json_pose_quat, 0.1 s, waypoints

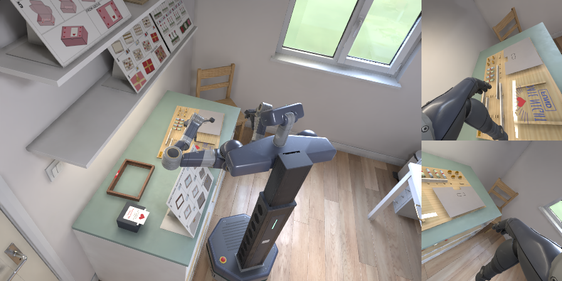R 487 -77 214, 0 0 -100, 100 0 0, 96, tips 15 -12 123, 21 106 124, 4 106 125, -13 107 122, -28 104 102. L 465 314 201, 0 0 -100, -100 0 0, 96, tips 15 12 123, 21 -106 124, 4 -106 125, -13 -107 122, -28 -104 102. Base. Camera -768 656 1422, 66 -25 -70, -26 -96 9
{"right": {"position": [0.487, -0.077, 0.214], "rotation": [0.000, 0.707, 0.707, -0.002], "gripper": 0.096, "thumb": [0.015, -0.012, 0.123], "index": [0.021, 0.106, 0.124], "middle": [0.004, 0.106, 0.125], "ring": [-0.013, 0.107, 0.122], "little": [-0.028, 0.104, 0.102]}, "left": {"position": [0.465, 0.314, 0.201], "rotation": [0.002, 0.707, -0.707, 0.000], "gripper": 0.096, "thumb": [0.015, 0.012, 0.123], "index": [0.021, -0.106, 0.124], "middle": [0.004, -0.106, 0.125], "ring": [-0.013, -0.107, 0.122], "little": [-0.028, -0.104, 0.102]}, "base": [0.000, 0.000, 0.000]}

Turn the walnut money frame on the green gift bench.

{"right": {"position": [0.487, -0.079, 0.213], "rotation": [0.000, 0.707, 0.707, -0.001]}, "left": {"position": [0.466, 0.318, 0.201], "rotation": [0.001, 0.707, -0.707, 0.000], "middle": [0.004, -0.105, 0.125]}}
